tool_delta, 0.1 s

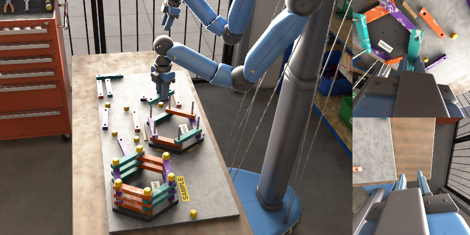R -12 906 1855, -26 96 11, -34 -20 92, 32. L -15 984 1392, 0 100 0, -66 0 75, 21. Base. Camera 2020, 3 62 78, 100 -4 0

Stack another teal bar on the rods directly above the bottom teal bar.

R500500500 L500500500500500500479 B500500500
